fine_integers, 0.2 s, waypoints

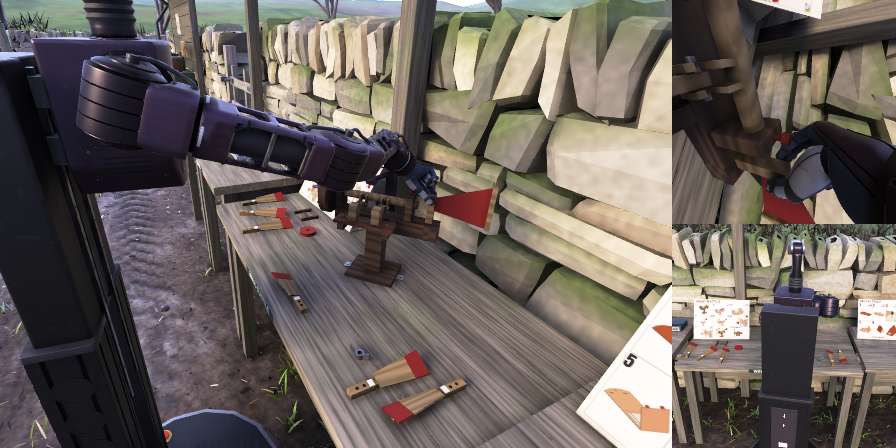R 686 43 258, 49 -48 -73, 67 74 -5, 23, tips 13 21 105, 19 58 105, 7 57 106, -9 36 47, -18 35 43. Base. Camera 159 -709 617, 31 84 -44, 94 -33 3
68623,4283,25813,8419,22746,-4008,2342,1305,2140,10506,1887,5773,10507,653,5712,10591,-870,3630,4704,-1821,3467,4304,0,0,0

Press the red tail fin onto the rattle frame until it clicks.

68657,4308,26093,8418,22743,-4006,2338,1319,2078,10511,1977,5616,10506,663,5759,10592,-868,3464,5167,-1821,3267,4804,0,-5,1
